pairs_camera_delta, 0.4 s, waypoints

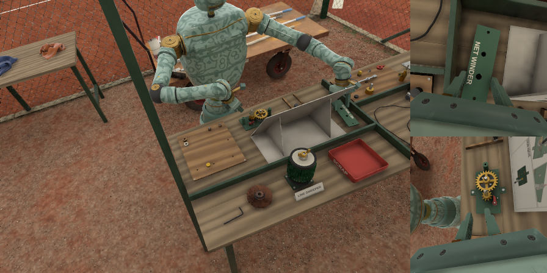R 172 -145 1337, 51 30 81, 51 65 -56, 27. L 701 -156 1358, 20 85 49, -96 26 -5, 56. Base. Camera 1025, -15 -66 -73

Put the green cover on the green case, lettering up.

R: position x=-51 y=+19 z=+10 rotation rx=-0.4 ry=+2.9 rz=+17.2 grip=-3 | L: position x=-1 y=-4 z=-4 rotation rx=-0.1 ry=+0.6 rz=+0.3 grip=-14 | base forward=+0 left=+0 turn_left=+0.0
